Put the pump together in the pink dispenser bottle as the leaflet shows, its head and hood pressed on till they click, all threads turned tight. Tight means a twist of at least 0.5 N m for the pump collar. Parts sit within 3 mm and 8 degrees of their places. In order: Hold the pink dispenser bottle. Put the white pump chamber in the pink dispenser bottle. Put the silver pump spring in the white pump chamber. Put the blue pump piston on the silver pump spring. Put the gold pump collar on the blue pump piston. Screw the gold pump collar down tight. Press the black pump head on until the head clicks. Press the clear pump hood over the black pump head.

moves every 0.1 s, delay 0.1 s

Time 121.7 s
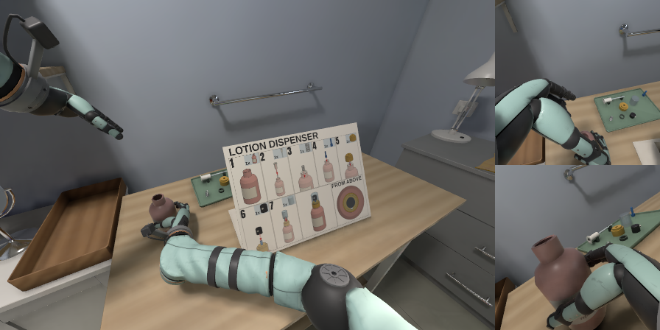C532 R436601345417533545547499588078t513494604i518584605m504585605e529577279 L435531336559578521555481418061t513511603i513411604m505463563e376527259

Rt500506500i500495500m500495500
Rt500506500i500495500m500495500
Rt500506500i500495500m500495500
Rt500501500i500495500m500495500
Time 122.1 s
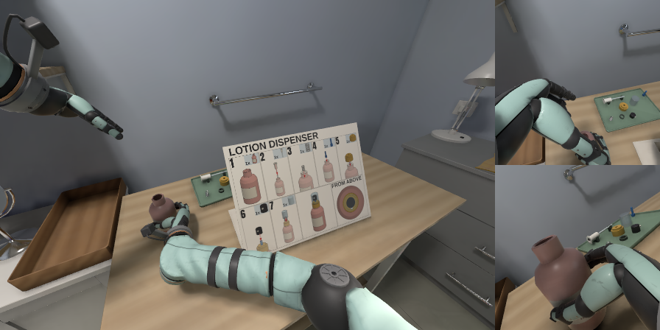C532 R436601345417533545547499588065t513500604i518578605m504579605e529577279 L435531336559578521555481418061t513511603i513411604m505463563e376527259

Ri500499500m500495500
Rt500503500i500499500m500499500
Rt500522500i500488501m500495500
Rt502539494i499476498m500489499
Rt503550487i499468495m500484498
Rt504548487
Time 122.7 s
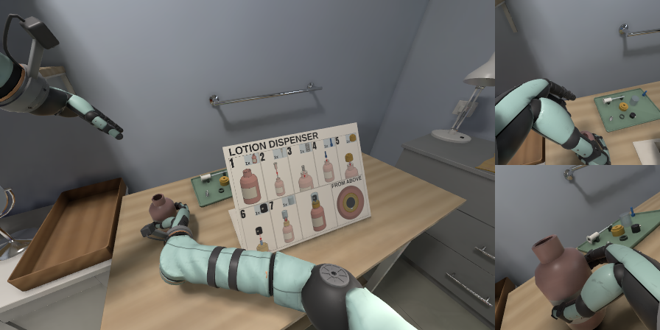C532 R436601345417533545547499588060t513504605i517576605m503576605e529577279 L435531336559578521555481418061t513511603i513411604m505463563e376527259

Rt504547486i500467494m500483497
hold
hold
hold
R500488498e499490503
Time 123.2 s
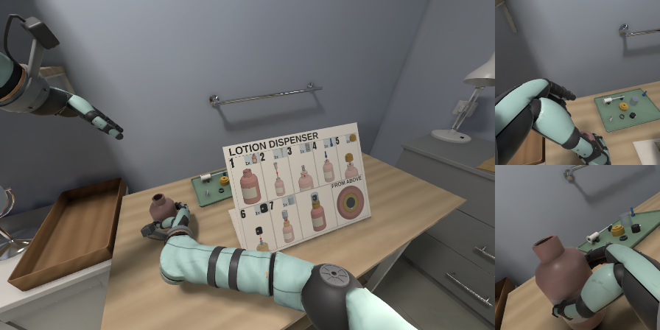C532 R436601345417533545547500588059t513504604i518576605m503576605e529577279 L435531336559578521555481418061t513511603i513411604m505463563e376527259

R499479495e500481506
R495481484500498500500e501485505
R490488472500495500500e500494502
R488493466500494500500e499499500
